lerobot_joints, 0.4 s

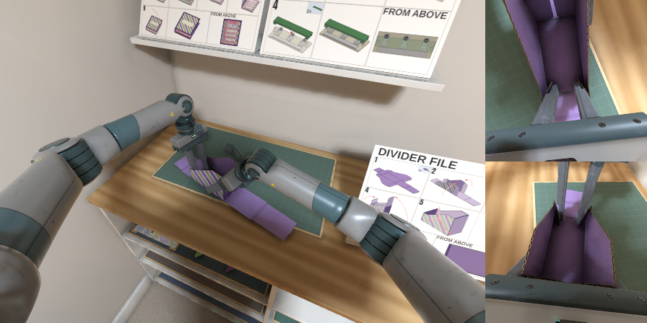R joints 54 6 -70 83 -133 56 7, 666 198 27, 33 59 -74, 87 -48 0, 88. L joints 68 34 -69 64 -98 89 -92, 711 281 30, -10 -18 -98, -87 49 0, 35. Torso joints 769. Base. Head 10 43. Camera 138 16 649, 71 13 -69, 18 -98 0
{"right_j1.pos": 54.0, "right_j2.pos": 6.2, "right_j3.pos": -69.8, "right_j4.pos": 83.0, "right_j5.pos": -133.1, "right_j6.pos": 56.2, "right_j7.pos": 7.5, "right_grip.pos": 69, "left_j1.pos": 67.6, "left_j2.pos": 33.9, "left_j3.pos": -69.0, "left_j4.pos": 64.3, "left_j5.pos": -98.3, "left_j6.pos": 89.2, "left_j7.pos": -92.3, "left_grip.pos": 27, "t1.pos": 769.3, "forward.pos": 0.0, "left.pos": 0.0, "turn_left.pos": 0.0, "pan.pos": 10.3, "tilt.pos": 43.2}

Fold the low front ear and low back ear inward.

{"right_j1.pos": 54.0, "right_j2.pos": 6.1, "right_j3.pos": -69.8, "right_j4.pos": 83.0, "right_j5.pos": -133.3, "right_j6.pos": 56.2, "right_j7.pos": 7.6, "right_grip.pos": 65, "left_j1.pos": 69.5, "left_j2.pos": 32.5, "left_j3.pos": -68.2, "left_j4.pos": 53.0, "left_j5.pos": -96.3, "left_j6.pos": 90.2, "left_j7.pos": -101.9, "left_grip.pos": 11, "t1.pos": 769.3, "forward.pos": 0.0, "left.pos": 0.0, "turn_left.pos": 0.0, "pan.pos": 10.2, "tilt.pos": 43.1}
